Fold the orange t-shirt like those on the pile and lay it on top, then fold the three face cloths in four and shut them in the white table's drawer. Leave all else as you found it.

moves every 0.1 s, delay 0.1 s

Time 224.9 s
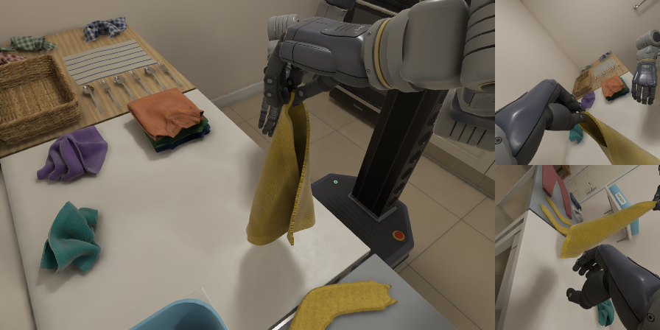C545 R517618402470590470518474405033t515523624i521571625m504571625r487572622l472574610e550629494 L516555341470591530563543435000t516459625i521446627m504452624r488453621l472451609e585568348

hold
hold
hold
hold
hold
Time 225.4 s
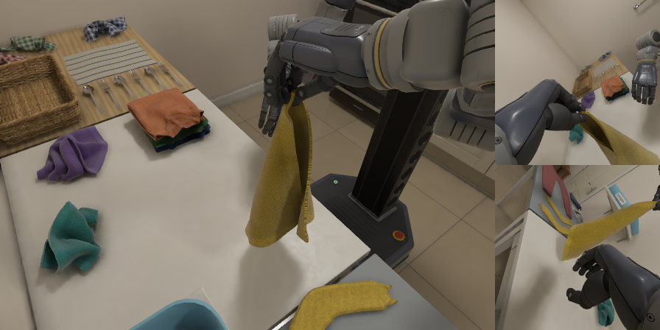C545 R517618402470590470518474405033t515523624i521571625m504571625r487572622l472574610e550629494 L516555341470591530563543435000t516459625i521446627m504452624r488453621l472451609e585568348

hold
hold
hold
hold
hold
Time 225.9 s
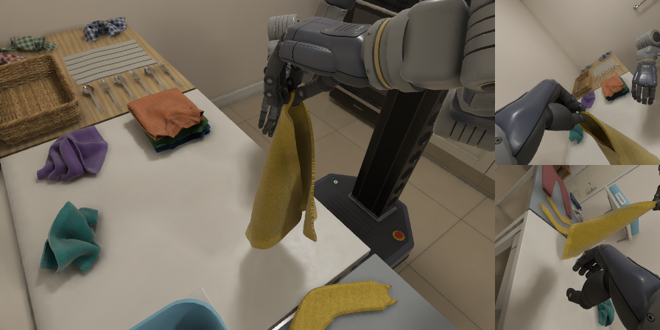C545 R517618402470590470518474405033t515523624i521571625m504571625r487572622l472574610e550629494 L516555341470591530563543435000t516459625i521446627m504452624r488453621l472451609e585568348

hold
hold
hold
hold
hold
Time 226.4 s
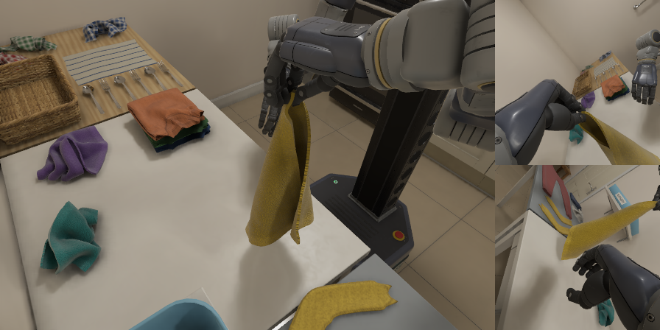C545 R517618402470590470518474405033t515523624i521571625m504571625r487572622l472574610e550629494 L516555341470591530563543435000t516459625i521446627m504452624r488453621l472451609e585568348

hold
hold
hold
hold
hold
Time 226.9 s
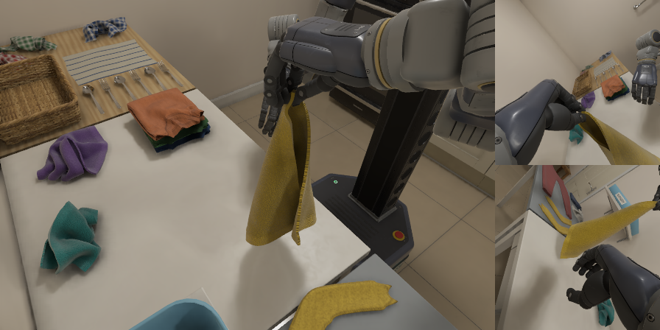C545 R517619402470590470518474405033t515523624i521571625m504571625r487572622l472574610e550629494 L516555341470591530563543435000t516459625i521446627m504452624r488453621l472451609e585568348

hold
hold
hold
hold
hold
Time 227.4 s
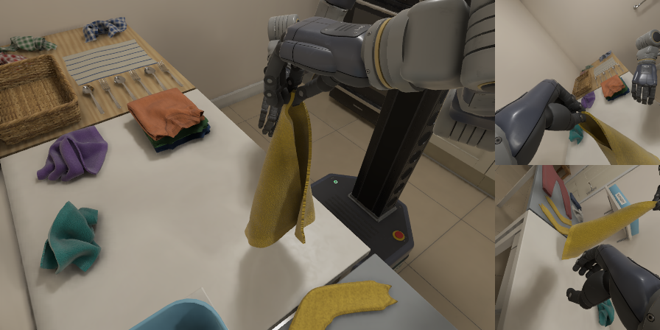C545 R517618402470590470518474405033t515523624i521571625m504571625r487572622l472574610e550629494 L516555341470591530563543435000t516459625i521446627m504452624r488453621l472451609e585568348

hold
hold
hold
hold
R501498500500499501500 L500499502500498500500
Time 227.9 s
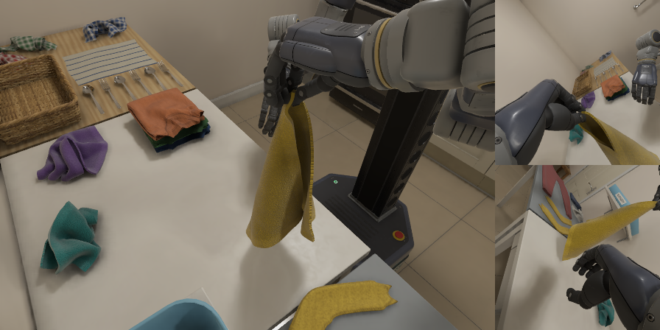C545 R517618402470590470518474405033t515523624i521571625m504571625r487572622l472574610e550629494 L516555341470591530563543435000t516459625i521446627m504452624r488453621l472451609e585568348

R502497498 L500499502500495500500
R503497496501499501500 L500499502500493500500
R504497496 L500499501500492500500
R504496496500499501500 L499499501500491500500i497530485
R504495495500498502500e489497498 L499500501500490500500
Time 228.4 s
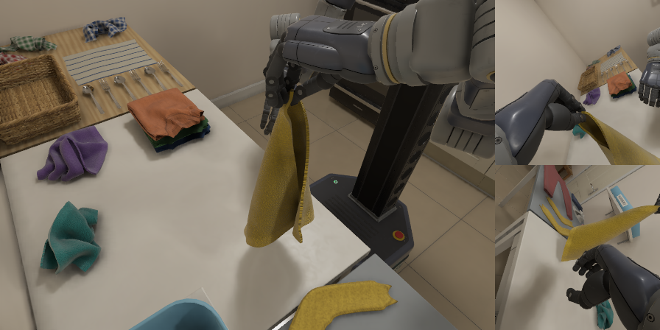C545 R518617400469590470520475405033t515523624i521571625m504571625r487572622l472574610e548628492 L516555341467590527570543443000t516459625i521446627m504452624r488453621l472451609e586572348

R504495494 L499500502500489500500
R504495494500499502500 L499500502500488500500
R505495493501498502500 L498499502499488500500
R505495492501498502500 L498499501500487500500
R505495492501498502500 L498499501500486500500
